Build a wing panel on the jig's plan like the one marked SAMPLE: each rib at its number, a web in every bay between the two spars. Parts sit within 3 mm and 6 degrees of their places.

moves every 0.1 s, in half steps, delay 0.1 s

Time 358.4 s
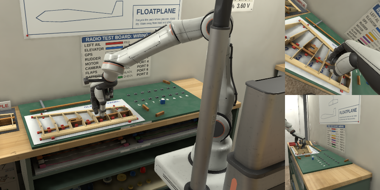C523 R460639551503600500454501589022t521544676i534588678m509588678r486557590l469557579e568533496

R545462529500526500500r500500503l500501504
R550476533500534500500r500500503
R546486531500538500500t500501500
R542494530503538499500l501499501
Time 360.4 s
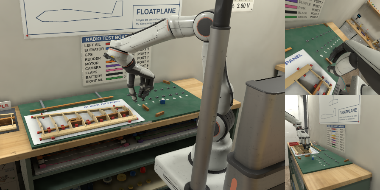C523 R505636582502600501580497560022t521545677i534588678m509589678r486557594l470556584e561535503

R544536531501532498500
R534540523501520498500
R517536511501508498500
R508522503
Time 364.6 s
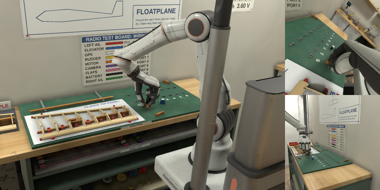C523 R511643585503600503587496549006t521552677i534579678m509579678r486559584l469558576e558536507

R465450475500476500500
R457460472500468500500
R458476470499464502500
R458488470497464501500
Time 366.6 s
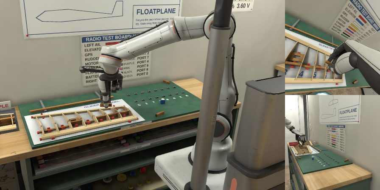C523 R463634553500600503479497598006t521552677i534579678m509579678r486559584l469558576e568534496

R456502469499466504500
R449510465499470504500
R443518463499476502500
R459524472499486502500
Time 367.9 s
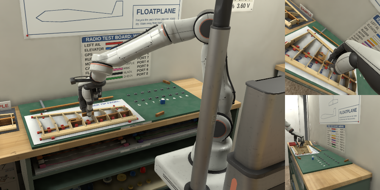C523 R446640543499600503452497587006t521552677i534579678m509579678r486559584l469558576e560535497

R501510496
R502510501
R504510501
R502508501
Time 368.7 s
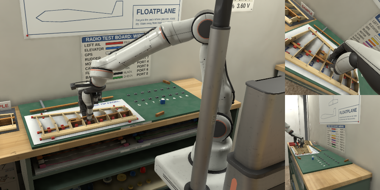C523 R446645542499600504451496587006t521552677i534579678m509579678r486559584l469558576e558535497

R504510499
R504508501
R502506501
hold
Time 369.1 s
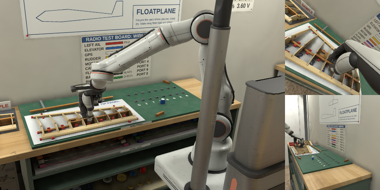C523 R446647542499600504451496587006t521552677i534579678m509579678r486559584l469558576e557535497

hold
hold
R502496501t501503499i500498499m500498499
Rt499500500i500499500m500499500
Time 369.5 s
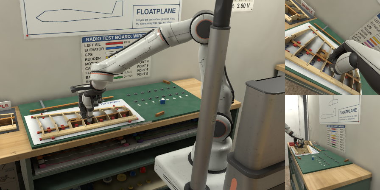C523 R446647542499600505451496587006t521552677i534579678m509579678r486559584l469558576e557535497

R502494501t500499500i500501500m500501500
R503494499t500499500i500502500m500502500
R503490499t500498500i500503500m500503500
R502484501t500497500i500503500m500503500
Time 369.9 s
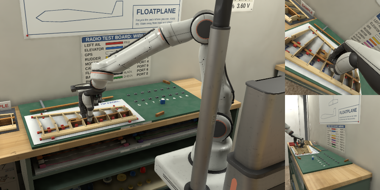C523 R446645542499600505451496587011t521549677i534582678m509582678r486559584l469558576e558535497

R505470504t500494500i500507500m500507500r500499503l500499502
R514458509500498500500t501496500r500501505
R535460527500494500500r500500505l501497505
R558472546500490500500r500501505l501498504
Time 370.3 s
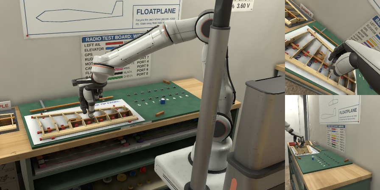C523 R451638546499600505449496586021t521545677i534588678m509588678r486559589l469556580e564534496

R573484558499484502500r500500503l501499505
R580488561499480502500r500500503
R581494559500478500500r500499502l501500503
R577496553500478500500
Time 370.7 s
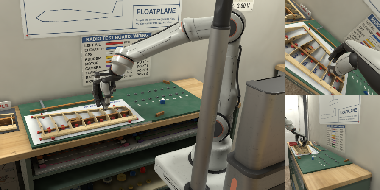C523 R466636558498600504437496578022t521545677i534588678m509588678r486559592l470555584e578533493

R576498544502480501500r500499501
R572496536502482501500r500499501
R566498530500484500500
R563498525500484500500
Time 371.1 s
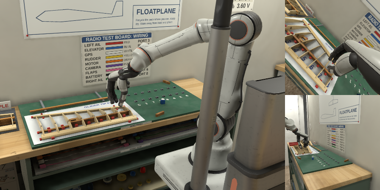C523 R481636566497600503427496568022t521545677i534588678m509588678r486557594l470555585e586534486

R561500520501484498500
R565500515501486498500
R567500514501484498500
R571500510499482497500
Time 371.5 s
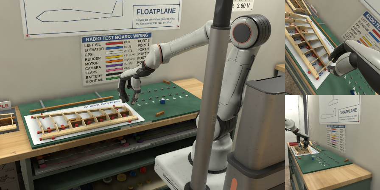C523 R495636569497600503419495558022t521545677i534588678m509588678r486557594l470555585e589535479

R576500508498482499500
R583502506498480499500
R590506505499478497500
R592512503499478497500
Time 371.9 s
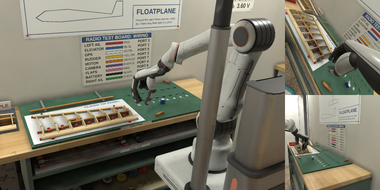C523 R515637570495600503410494543022t521545677i534588678m509588678r486557594l470555585e587537471

R584520503499484497500
R574528501497490497500
R551532501498494495500
R527532501
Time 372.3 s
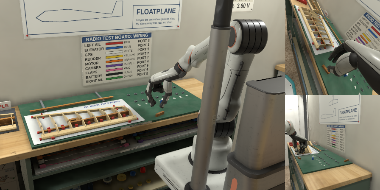C523 R528642571494600503407494537022t521545677i534588678m509588678r486557594l470555585e581536469

R511522500
hold
hold
hold
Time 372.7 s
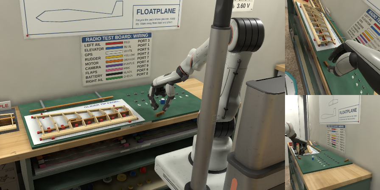C523 R529644571496600502407496537022t521545677i534588678m509588678r486557594l470555585e581536471

R501504498t500495500i500505500m500505500
R499510496498498499500t500493500i500507500m500507500
R499514496
R501514498499498497500
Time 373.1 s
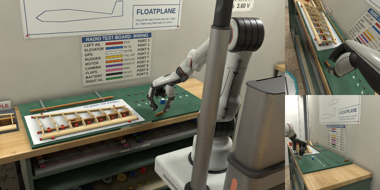C523 R529646570497600501407496536034t521539677i534594678m509594678r486557594l470555585e580536472

R501514498
R500514500
R500514500
R503512499
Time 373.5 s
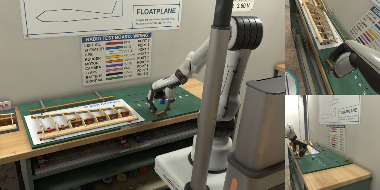C523 R529650570498600501407498536035t521538677i534595678m509595678r486557594l470555585e580535475

R503508499
hold
hold
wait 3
R497500501
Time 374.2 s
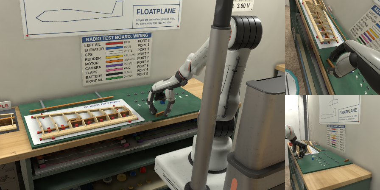C523 R529651570498600501407497536035t521538677i534595678m509595678r486557594l470555585e580535475

hold
hold
hold
Rt500507500i500494500m500494500
hold
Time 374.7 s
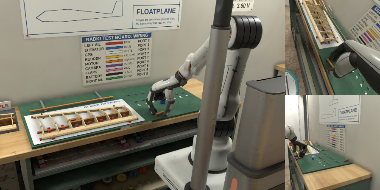C523 R529651570498600501407498536034t521538677i534594678m509594678r486557594l470555585e580535475

Rt500507500i499494500m500494500
Rt500506500i499494500m500494500
Rt500505500i500494500m500494500
Rt500506500i500494500m500494500
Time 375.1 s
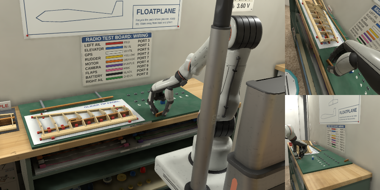C523 R529651570498600501407498536015t521547677i534584678m509584678r486557594l470555585e580535475

Rt500506500i500494500m500494500
Rt500506500i500494500m500494500
Rt500508499i500494500m500494500
Rt500503499m500497499
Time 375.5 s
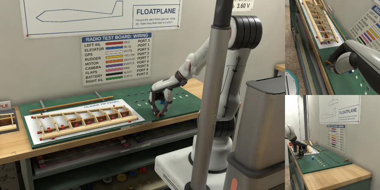C523 R529650570498600501407498536006t521551678i534579679m509579679r486557594l470555585e580535475

Rt500506498i499498499r500500499l500500499
Rt500508497i499497498m500498498r500500496l501500496
hold
Rr500500496l501501496
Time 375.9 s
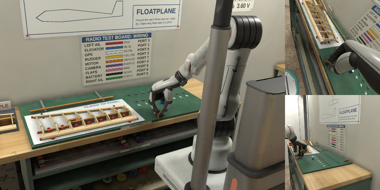C523 R529651570498600501407498536006t521552677i534579678m509579678r486557591l470555582e580535475

R502496501r500500496l501501496
R502494501
R500490500t501506499m499496499r500501496l500501497
R500486500
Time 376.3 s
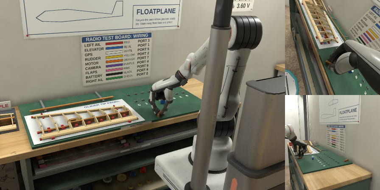C523 R529650570498600501407497536006t521552677i534579678m509579678r486557586l470557578e580535475

R500488500
R500492500t501507498m500497498r499502498l500501499
R500496500
hold
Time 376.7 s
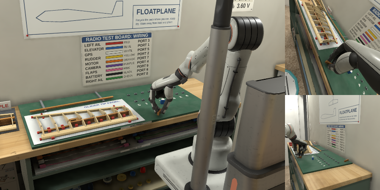C523 R529648570498600501407497536005t521552677i534579678m509579678r486559584l469558576e581535473

hold
R497478501
R489458500
R463446495500504500500
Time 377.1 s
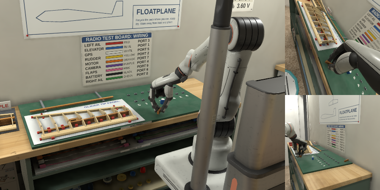C523 R528643570498600501407497536005t521552677i534579678m509579678r485559583l469558576e581536471

R435450492500508500500
R412460490500512500500
R402476488499516502500
R402490488501518503500
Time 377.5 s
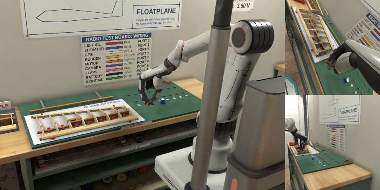C523 R511635568499600501410499544005t521552677i534579678m509579678r485559583l469558576e588537471

R405496487501518503500
R408496484501518503500
R413498482501516503500
R418498481501516503500
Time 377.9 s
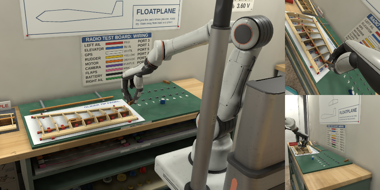C523 R488634564500600501418500557005t521552677i534579678m509579678r485559583l469558576e589535481

R418498479501516503500
R420500475501514503500
R421500472501514503500
R415500465501516503500
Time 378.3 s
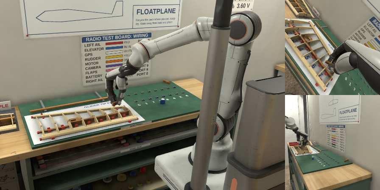C523 R470634559500600502426499567005t521552677i534579678m509579678r485559583l469558576e583533490

R409500459501518503500
R408500454500520500500
R409500450500520500500
R410498444499518502500
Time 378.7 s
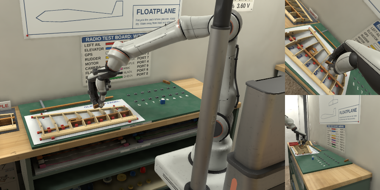C523 R450634549501600502437499577005t521552677i534579678m509579678r485559583l469558576e569533496

R415498440499518502500
R416500438499518502500
R420504439500516500500
R423510443500512500500
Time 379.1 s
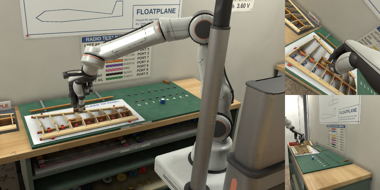C523 R433634537501600502447499584005t521552677i534579678m509579678r485559583l469558576e551537497

R432518448499508502500
R453524464
R475524480
R492514493
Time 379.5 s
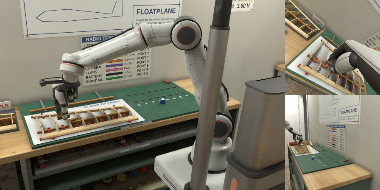C523 R421640529501600502450499586005t521552677i534579678m509579678r485559583l469558576e540541496

R501504498
hold
hold
R502498501500500500500
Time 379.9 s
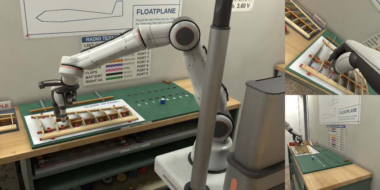C523 R421640529500600502450499586005t521552677i534579678m509579678r485559583l469558576e540541496

hold
R502500501
R500506500503504499500
R498508499
R501510498503504499500
